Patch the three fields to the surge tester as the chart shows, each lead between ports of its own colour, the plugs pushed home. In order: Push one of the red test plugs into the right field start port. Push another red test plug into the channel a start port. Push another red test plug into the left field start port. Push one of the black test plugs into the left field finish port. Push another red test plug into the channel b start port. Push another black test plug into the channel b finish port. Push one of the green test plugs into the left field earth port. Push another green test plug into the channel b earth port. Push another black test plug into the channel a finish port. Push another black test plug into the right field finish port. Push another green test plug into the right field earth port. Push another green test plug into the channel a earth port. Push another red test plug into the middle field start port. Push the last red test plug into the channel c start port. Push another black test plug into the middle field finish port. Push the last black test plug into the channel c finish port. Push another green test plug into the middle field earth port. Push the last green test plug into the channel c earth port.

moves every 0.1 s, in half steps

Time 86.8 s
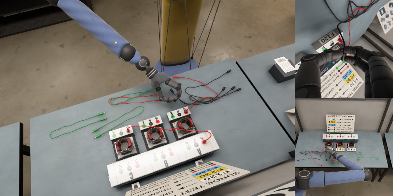C563 R526724358567549444565425513004t500485659i515510660m485512661e385630456

R508492481548556430500e506532504
R508494481546554428500e508538505
R508496479546550426500
R508500479546548424500
R510504481547544422500
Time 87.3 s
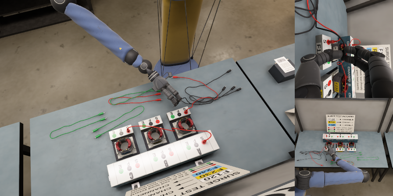C563 R528723351565532431496411455004t500485659i515510660m485512661e388640456

R510506479547542422500e522556498
R514508479545540419500e526560496
R516514481543538417500e530568498
R513522483541534421500e534574501
R513526485536528427500e534572503
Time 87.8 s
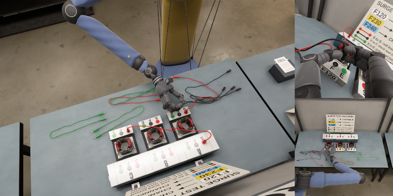C563 R530728345557517420427465441004t500485659i515510660m485512661e395657456

R511524489527522444500e532560503
R508518495517516463500e524542502
R506510499507508483500
hold
hold
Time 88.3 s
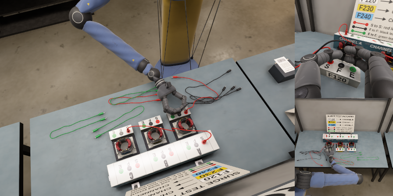C563 R531731343553513417417491445004t500485659i515510660m485512661e400666456

hold
R502504502495500494500t500513492i500491495m500488493
R502510504491502489500t500514492i500490495
R502510504493502493500
R502506502496500498500m500487493
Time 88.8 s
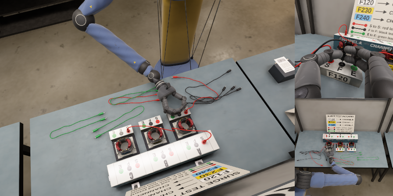C563 R531734343553507416416492446003t500485659i515510660m485512661e402670457

R502504502
R502504502
R502504502
R502506502
R502506502
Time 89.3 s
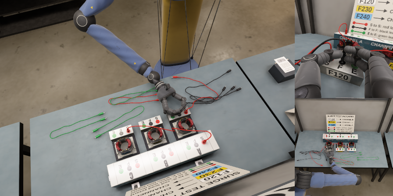C563 R531736343554506416416492446003t500485659i515510660m485512661e403671457

R502508502
R502512504
R502516504
R502516502
R500518504
